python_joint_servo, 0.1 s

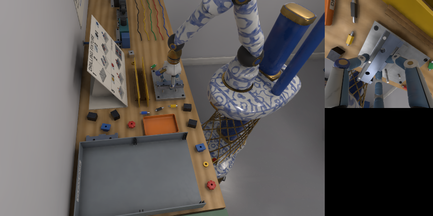R joints 9 24 -29 131 24 29 56, 338 -194 73, 0 0 -100, -39 -92 0, 39, tips 0 -33 147, 22 12 145, -21 12 145. Torso joints 591. Base. Camera 858 433 910, -38 -48 -79, -84 54 7
arm.servo_j([0.162, 0.421, -0.502, 2.294, 0.419, 0.506, 0.978])
arm.gripper.move(0.039)
arm.move_thumb(0.000, -0.033, 0.147)
arm.move_index(0.022, 0.012, 0.145)
arm.move_middle(-0.021, 0.012, 0.145)
torso.move(0.591)
base.move(0.000, 0.000, 0.000)

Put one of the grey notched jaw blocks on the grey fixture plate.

arm.servo_j([0.193, 0.438, -0.475, 2.307, 0.449, 0.468, 0.941])
arm.gripper.move(0.024)
arm.move_thumb(0.000, -0.015, 0.141)
arm.move_index(0.013, 0.001, 0.139)
arm.move_middle(-0.014, 0.002, 0.141)
